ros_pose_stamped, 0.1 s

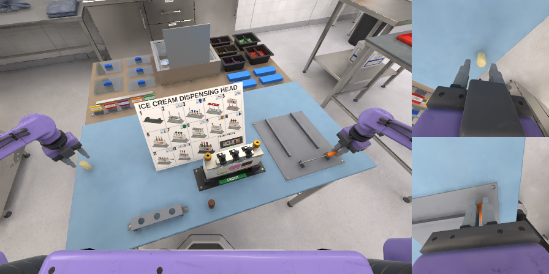R 506 -579 36, 0 0 -100, -96 -29 0, 13. L 447 509 76, -1 0 -100, -73 68 0, 45. Base. Head 0 55. Camera 123 0 694, 57 0 -82, 0 -100 0
right_pose: {position: {x: 0.5060, y: -0.5793, z: 0.0364}, orientation: {x: 0.802, y: -0.597, z: -0.001, w: 0.001}}
right_gripper: {position: 0.0133}
left_pose: {position: {x: 0.4472, y: 0.5091, z: 0.0763}, orientation: {x: 0.400, y: -0.916, z: 0.000, w: 0.004}}
left_gripper: {position: 0.0455}
base: {forward: 0.0000, left: 0.0000, turn_left: 0.000}
head: {pan: 0.001, tilt: 0.958}

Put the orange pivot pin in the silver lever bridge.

right_pose: {position: {x: 0.5057, y: -0.5625, z: 0.0804}, orientation: {x: 0.802, y: -0.597, z: -0.001, w: 0.001}}
right_gripper: {position: 0.0000}
left_pose: {position: {x: 0.4469, y: 0.5093, z: 0.0764}, orientation: {x: 0.400, y: -0.916, z: 0.000, w: 0.003}}
head: {pan: 0.001, tilt: 0.955}
